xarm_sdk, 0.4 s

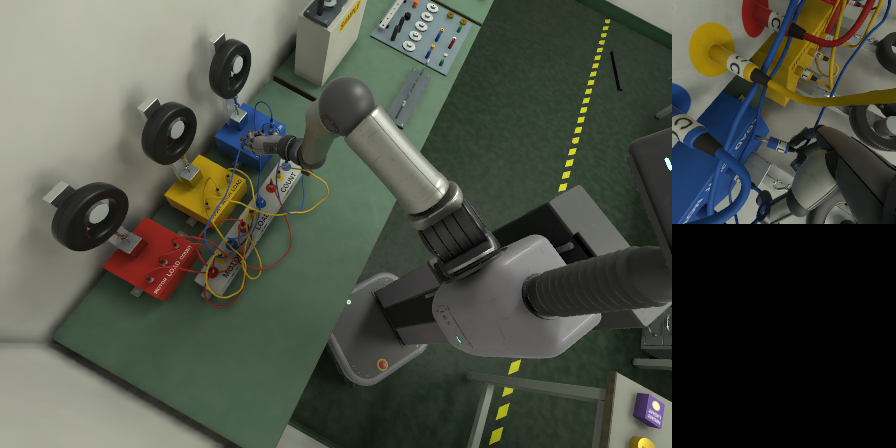R 238 -653 119, -10 -90 -43, 99 -12 0, 40, tips 12 3 98, 13 76 98, 6 36 62, -8 34 55. Base. Camera 428 -128 891, -31 -24 -92, -86 48 17
arm.set_servo_cartesian([238.4, -652.9, 119.2, 179.6, 64.5, 82.9])
arm.set_gripper_position(420)
arm.move_thumb(12.3, 3.5, 97.5)
arm.move_index(12.8, 75.7, 98.3)
arm.move_middle(5.7, 36.2, 62.0)
arm.move_ring(-8.5, 33.9, 55.2)
base.move(0.0, 0.0, 0.0)

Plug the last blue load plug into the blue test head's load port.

arm.set_servo_cartesian([239.6, -650.9, 111.0, 180.5, 61.0, 83.7])
arm.set_gripper_position(423)
arm.move_thumb(12.0, 2.6, 97.2)
arm.move_index(12.8, 76.4, 98.3)
arm.move_middle(5.4, 36.6, 62.8)
arm.move_ring(-8.5, 33.9, 55.3)
base.move(-0.1, 0.0, 0.0)
